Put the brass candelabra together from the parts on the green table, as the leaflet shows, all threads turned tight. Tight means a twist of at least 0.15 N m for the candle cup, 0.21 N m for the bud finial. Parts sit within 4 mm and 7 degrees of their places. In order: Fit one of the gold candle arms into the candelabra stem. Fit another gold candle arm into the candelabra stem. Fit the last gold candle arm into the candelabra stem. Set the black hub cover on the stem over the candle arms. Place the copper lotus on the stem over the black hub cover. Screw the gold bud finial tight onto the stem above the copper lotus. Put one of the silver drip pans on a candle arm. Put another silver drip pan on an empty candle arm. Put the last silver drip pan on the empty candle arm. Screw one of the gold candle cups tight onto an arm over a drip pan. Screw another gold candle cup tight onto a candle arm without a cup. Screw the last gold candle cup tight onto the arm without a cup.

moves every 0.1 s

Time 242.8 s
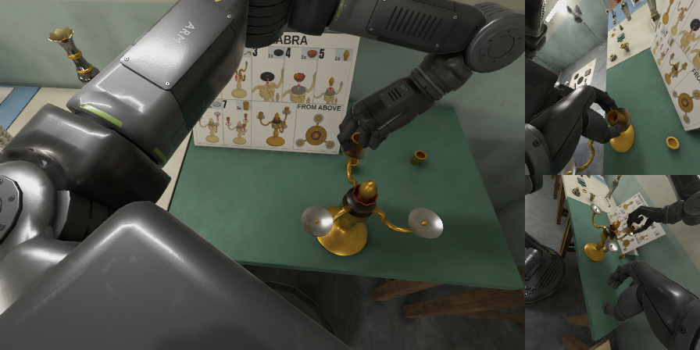C559 R602601263500600500432500573034t514523624i524571625m507571625r490540566l479539559e623550171 L544603327499600500596501527025t514472624i523432625m506434624r490458556l478458551e496542335 E535557

L499500500501472500500e493504504
L499500502501457499500
L498499502501447499500e478503512
L498499502500442499500i500501500
L498498501500442500500m500501500e462499515
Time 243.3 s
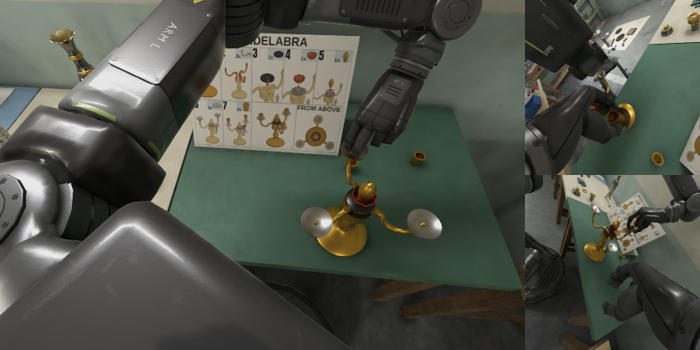C558 R602602263500600500432500573034t514523624i524571625m507571625r490540566l479539559e624550171 L544604328499600501550500587025t514472624i523432626m506433624r490458556l478458551e487545339 E535557

L498500501500442500500
L498498501500441499500e451495514
L498498501501442499500
L497498501501441499500e445488507
L497499500501441499500
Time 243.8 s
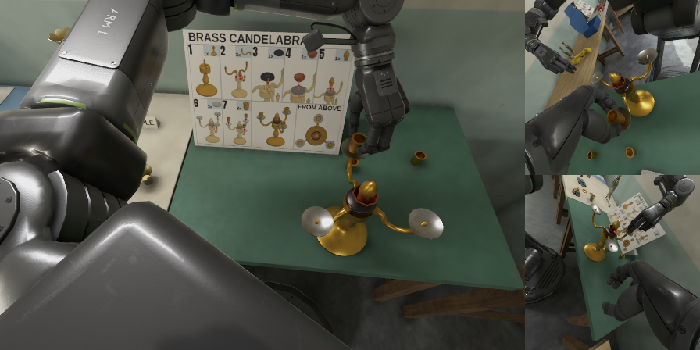C559 R602601263500600500432500573034t514523624i524571625m507571625r490540566l479539559e624550170 L544603328498600501464498593025t514472624i524432626m506433625r490458556l478458551e464542345 E535557

L497499500501443499500i499502499m500502499e453479498
L497499500501446498500
L498498500501450498500e476461489
L498498500500460499500
L498498500500470499500
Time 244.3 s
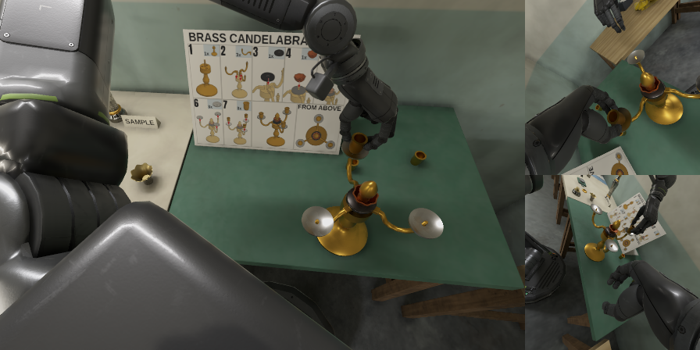C558 R602601263500600500432500573034t514523624i524571625m507571625r490540566l479539559e624550171 L543603328499600500404499529024t514472624i523432625m506434624r490458556l478458551e450528342 E535557

L498499499500476500500
L498500499501477500500i500502500e519452478
L498500499501477500500
L498499499500478500500m500501500e525457474
L497499499499480500500e511483488
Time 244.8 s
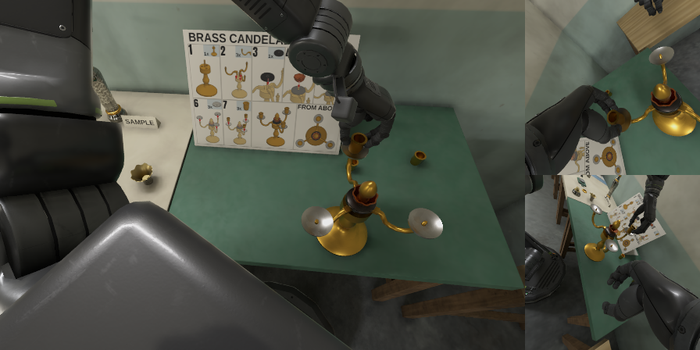C558 R602601263500600500432500573034t514523624i524571625m507571625r490540566l479539559e623550171 L543603327499600501400499492024t514472624i523433625m506434624r490458556l478458551e458506331 E535557

L498500500499481500500e496507505
L498500501500482500500e489518513
L498499501500481500500e491522514
L498499501500481500500e494521513
L499499500500475500500e501521512
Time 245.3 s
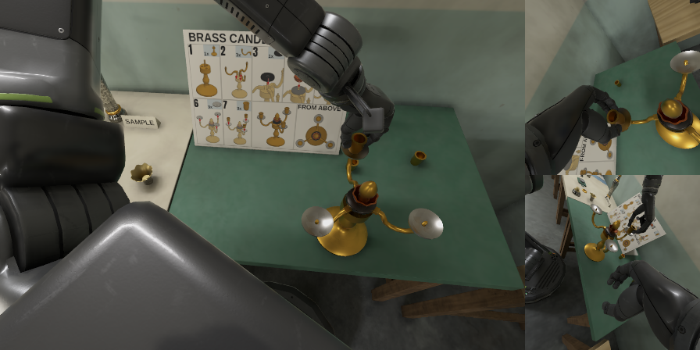C558 R602601263500600500432500573034t514523624i524571625m507571625r490540566l479539559e624551171 L543603327499600500407499462024t514472624i523432625m506434624r490458556l478458551e455513335 E535557

L498500499501462500500
L498500499501450500500m500502500
L499499498501444500500e550496492
L500499498500441500500
L499499499501440500500m500502499e557495483
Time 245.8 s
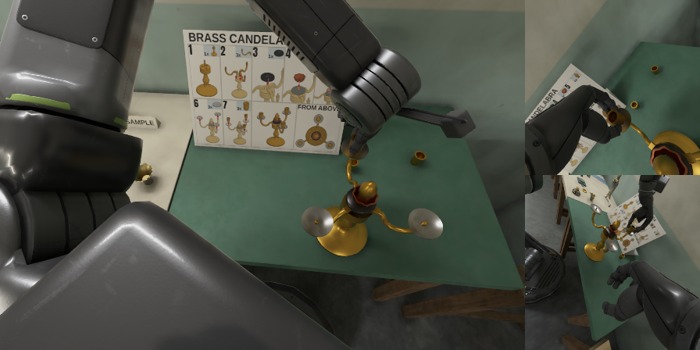C558 R602601263500600500432500573034t514523624i524571625m507571625r490540566l479539559e624550171 L543603327499600500468500405024t514472624i523433625m506434625r490458556l478458551e471516335 E535557

L499499499501441500500
L499499499501441500500e545516491
L499500498500441500500t501495500i501500500m500499501r500502510l501503509
L499500499500441500500m500499501
L500500499500445500500t501498500
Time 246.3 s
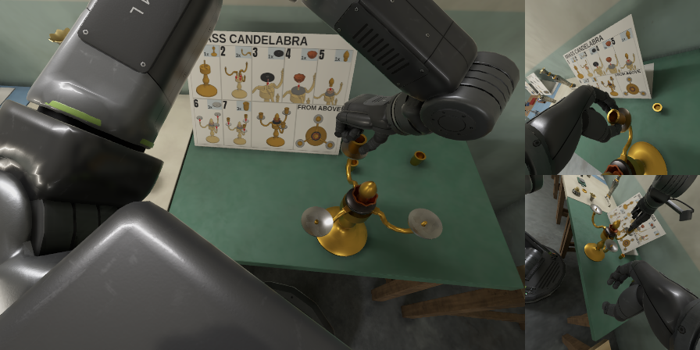C558 R602602263500600500432500573034t514523624i524571625m507571625r490540566l479539559e624550171 L543604326499600500561501421023t514471625i524432625m506434625r490460565l479461559e492522331 E535557

L500499500500456500500t501496499i499503500m500501500
L500499501500474500500t502492498i499506499m500504499r500500498l500499498
L498499501500498500500t502488496i499508498m500506498r500500497l501500497
L498499500500522500500r500500497l501500497e494490499
L497499500500542500500t502491498m500504499r500500497l501499497
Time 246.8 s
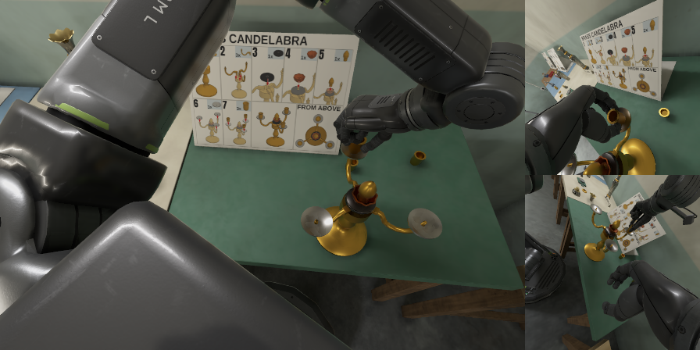C558 R602601263500600500432500573034t514523624i524571625m507571625r490540566l479539559e623550171 L543603326499600500571501429020t514470624i524434625m506436625r490460562l479461556e495524330 E535557

L498499501500553500500m500503499r500500497l501500498
L498499501499558500500t502490497l500500498
L498499501499559500500t502488497r500500497l500500498e461490513
L498499501499559500500t502487496i499508498m500504498l500500498
L498499501500559500500r500499497l500499498e450494513
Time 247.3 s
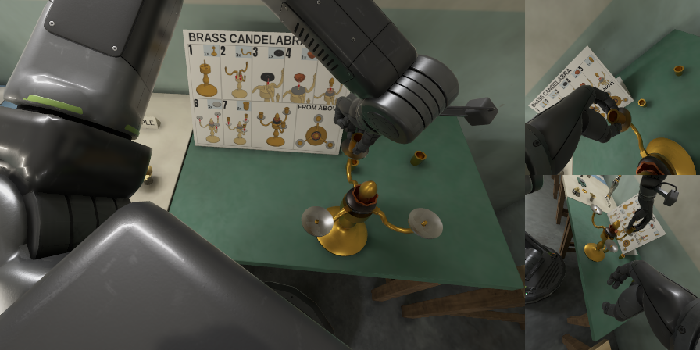C558 R602601263500600500432500573034t514523624i524571625m507571625r490540566l479539559e624550171 L543604327498600500482500402020t515470624i524434625m506437624r490460558l479461553e479519335 E535557

L499499501500558499500t501487496m500504499
L499499500499558499500i498508498l500499499e444505511
L499499500499557500500r499499499l500499499
L499499500499554500500t501491498i499507498m500502499e457505504
L499499500499544500500t501491498i499508498m500503499r500499499l500499499e473498499
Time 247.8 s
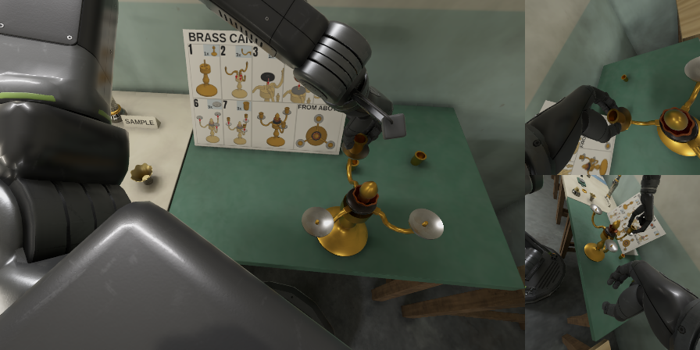C559 R602601263500600500432500573034t514523624i524571625m507571625r490540566l479539559e624551170 L543604327498600500410499456020t515469624i524433625m506436625r490458556l478459551e455521339 E535557

L499499499499535499500t501489498i499509498m500504499r500498499e486490495
L499499499500530500500t501488497
L499499500500529500500m500505498e492505502
L500499500499529500500e489525510
L500499500499530500500t502489497e486541515
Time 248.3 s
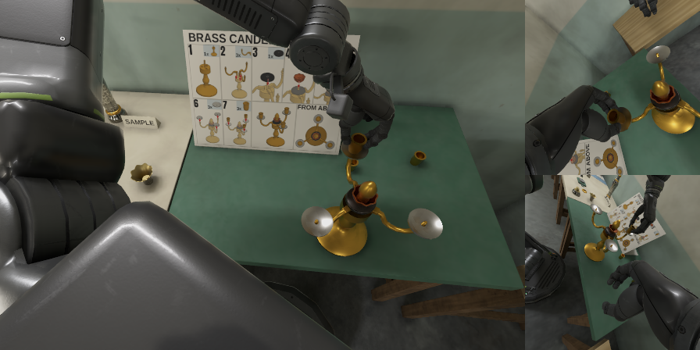C558 R602601263500600500432500573034t514523624i524571625m507571625r490540566l479539559e624550171 L543604328499600501400499505020t514469624i524433626m506436625r490457556l478458551e449522340 E535557

L499499500499531500500t502492498i499507498m500503499e489549515
L499499499500534500500e494554514
L500499499500540500500e505558512
Re500500500 L499499499500547500500t501490497i499508498
L499500499499554500500t501491497
